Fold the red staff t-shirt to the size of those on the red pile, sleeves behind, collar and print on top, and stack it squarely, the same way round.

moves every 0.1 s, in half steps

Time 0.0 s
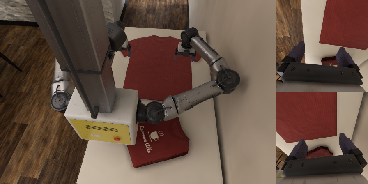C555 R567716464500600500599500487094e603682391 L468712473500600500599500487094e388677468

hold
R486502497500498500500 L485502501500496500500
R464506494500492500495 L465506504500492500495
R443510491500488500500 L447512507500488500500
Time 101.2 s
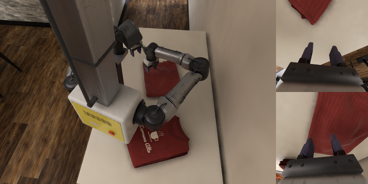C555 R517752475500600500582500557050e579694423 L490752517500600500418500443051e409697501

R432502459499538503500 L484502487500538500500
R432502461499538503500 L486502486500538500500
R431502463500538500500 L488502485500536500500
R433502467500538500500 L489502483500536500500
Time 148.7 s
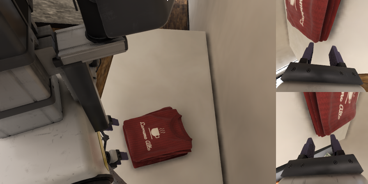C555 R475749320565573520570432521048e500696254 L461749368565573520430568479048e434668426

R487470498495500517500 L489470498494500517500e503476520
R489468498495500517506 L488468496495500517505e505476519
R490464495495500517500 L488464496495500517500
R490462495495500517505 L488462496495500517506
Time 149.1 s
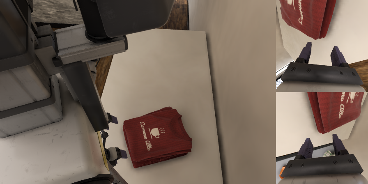C555 R473742320555582517578443523059e502695252 L458742367555582517422557476059e434663430

R490458497495500517500e513498500 L491460499495500517500
R491456499494500517506 L495456498495500517505
R496454499493500515500 L495454498495500517500
R496456499495500515500 L496456499495500515500
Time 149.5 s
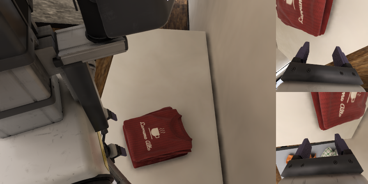C555 R471733319544589514585454526070e504695252 L456733367544589514415546474070e433657434

R497472499 L496472499497500510500
R499490498499500503500 L500490500
hold
hold
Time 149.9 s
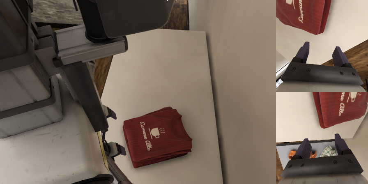C555 R470729319540591512587458527070e504695252 L456729367540591513413542474070e433655436

hold
hold
R501502502 L500500500
L501500502
R501500502
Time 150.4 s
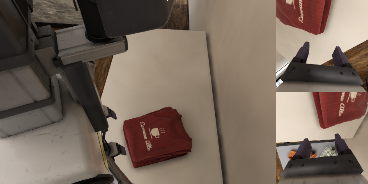C555 R470729319540591512587458526070e504695252 L456729367540591513413542474070e433655436

hold
hold
R527504499499500504497 L523504515499500503497e516486509
R554508497498500507494 L547510530496500508500
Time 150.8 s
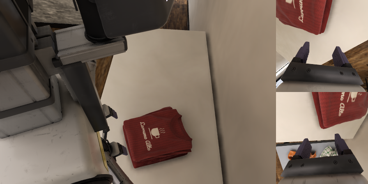C555 R474730319538592512588460527070e506695251 L459730369539591512413541473070e434654436

R575510496498502507500 L566512540496500508500
R575512496497502510490 L564512541497500510500
R575514496498500511500e554476472 L565512542497502510500
R584514497497500510496 L572514544497502510500
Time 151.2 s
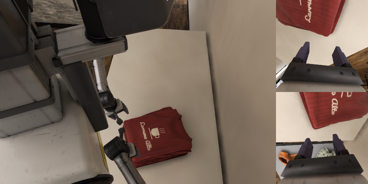C555 R490733318532594510590467527056e516691244 L473733378533594509410534473067e439647440

R589516497497500510500 L575514547498500511487
R586518496496502512495 L573516548496500512485e544474509
R585518494497502514500 L574516545496502512500e547476506
R587518498497500514496 L574518545497502514495
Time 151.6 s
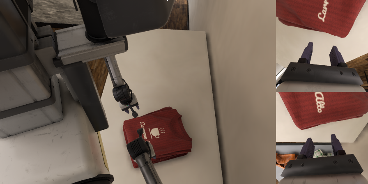C555 R509736318523597507593476527047e526685239 L489736388524597507407525473048e448642442

R582520498497500514500 L571520542495500515500
R580520498496502512497 L569520543497500514497
R577520500496502512500 L568520541496502512500
R577522500496500512500 L565520538496502512500
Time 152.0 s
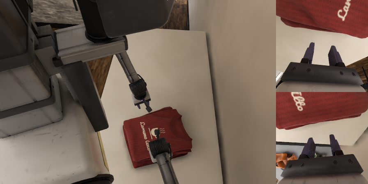C555 R527741318514599504595486527044e533680237 L504741397514599503405514473044e458639441

R577522500497500510500 L565522538497500510500
R577522500498500507500 L567522537498500507500e558498483
R575524500498500507500 L564524536498500507500
R573524501498500507500e523482515 L564524534498500507500
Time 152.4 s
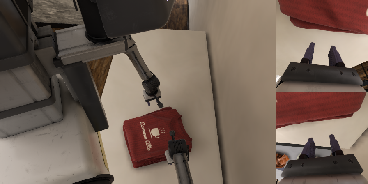C555 R541746318508600502596492527044e537677238 L517745404509600502404509473044e470639438

R565524504498500507500 L557524533499500509500
R558524502498500507500 L551524528498500507500
R544524503498500507500 L539524520498500507500
R531524504498500507500 L528524513498500507500
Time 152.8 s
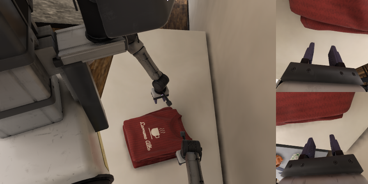C555 R554751318502600501596498527044e540674243 L528751410502600500404502473044e479642432

R517524505 L517524506499500504500
R507522506499500503500 L510524503499500503500
R500522506 L504522501
R502522506 L504522501
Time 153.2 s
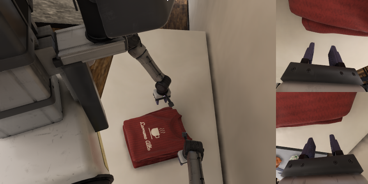C555 R556756319500600500596500527044e539675247 L531756411500600499404500473044e482646429

R500520506 L503522497
R499520503 L503520497
R501520502 L502518499
R501518504 L503518497
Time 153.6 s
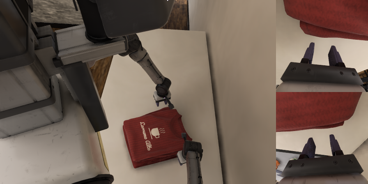C555 R556761320500600500596500527044e538677250 L531761411500600499404500473044e483649426

R499516504 L502516495
R499516503 L501516496
R500516500 L499514496
R501512502 L501512496
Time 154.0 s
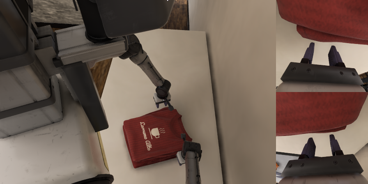C555 R556764321500600500596500527044e536678253 L531764410500600499404500473044e484652424

R501506502 L501506497
L500502500
hold
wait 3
R498500507 L502500493501498502500
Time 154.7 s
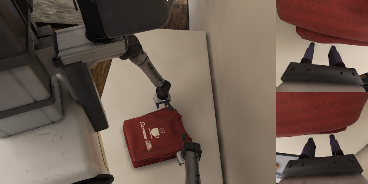C555 R556765321500600500596500527044e536678253 L531765409500600499404500473044e484653423

R497498514 L505498485
R496496518 L506498483e514496493
R495496517 L505496483502500499500
R495494517 L507492485
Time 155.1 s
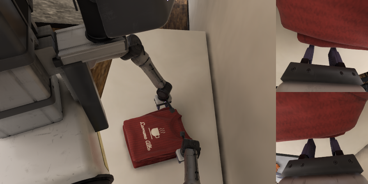C555 R555764324500600500596500527044e535678256 L532764406500600500404500472044e486652422

R497490514 L505492485
R497490514 L505492485
R497494514 L503494484
R495496517 L503496486
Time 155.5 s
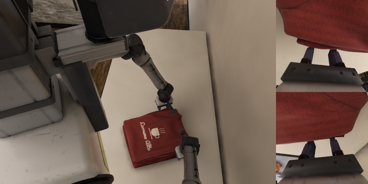C555 R555762327500600500596500527044e535677258 L533763403500600500404500472044e487651422

R495498517 L503498486
R495498515 L505498485
R496500512 L503498486
R497500510 L503498490
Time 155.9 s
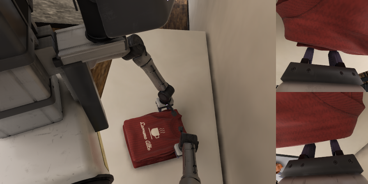C555 R554762330500600500596500527044e535677261 L534762400500600500404500472044e488651421

L502500495
R499498503
hold
hold
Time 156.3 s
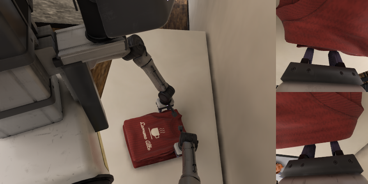C555 R554762331500600500596500527044e535677262 L535762399500600500404500472044e489652420

hold
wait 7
R501502496 L498500505
R503500490 L496498512
R503500486 L495498515
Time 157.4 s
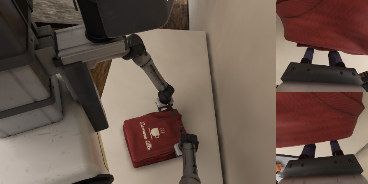C555 R554762330500600500596500527044e535677261 L534762401500600500404500472044e488651421

R505500483 L497498516498502501503
R504500482 L496498518498500501503
R504498482500500500508 L494498519500500500508
R504496482 L493496522
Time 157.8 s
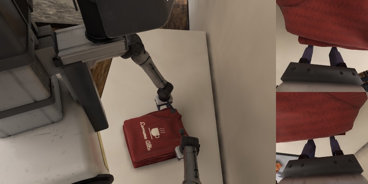C555 R555762327500600500596500527044e536677257 L533761404500600500404500473049e486651423

R506492476500500500514 L492492524500500500509
R506488475 L492486524
R504484477500500500518 L492484520500500500506
R502480482e514488476 L492482514
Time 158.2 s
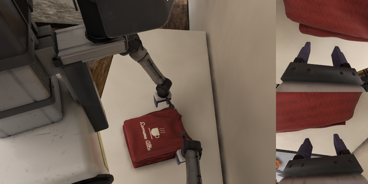C555 R556759321500600500596500527065e537677251 L531758409500600500404500473064e484648426

R502478487500500500506 L488478507500500500506
R498474490 L488472502
R494468489500500500506 L488468502500500500506e493470522
R493460492 L487462500
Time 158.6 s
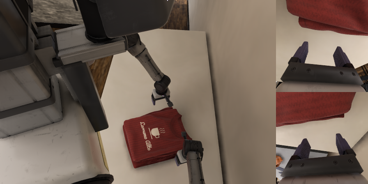C555 R555752319500600500596500527076e540675245 L529752410500600500404500473076e482643430

R493454492500500500506 L487454500501500502506
R489448493 L487448500
R487446494500500500506 L487444498500500500506
R486440497 L487440498
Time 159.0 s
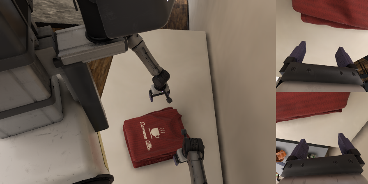C555 R553741317501600501596499527088e543672240 L526740410500600500404500473088e477636436

R482436498501500502506 L486436497500500500506
R480430499 L487430494
R480432499498500501500 L487430494e476456522
R487456500 L490456497
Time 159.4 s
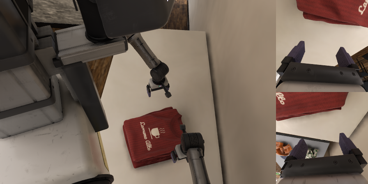C555 R549728317500600500596500527094e546668236 L523727409500600500404500473094e471627441

hold
hold
hold
hold
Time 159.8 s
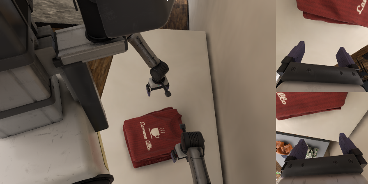C555 R548726317500600500596500527094e546668236 L523726409500600500404500473094e471625442

hold
hold
hold
hold
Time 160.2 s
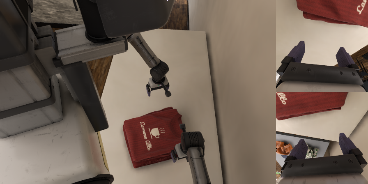C555 R548726317500600500596500527094e546668236 L523726409500600500404500473094e471625442

hold
hold
hold
hold
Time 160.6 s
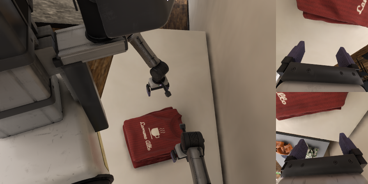C555 R548726317500600500596500527094e546668236 L523726409500600500404500473094e471625442

done
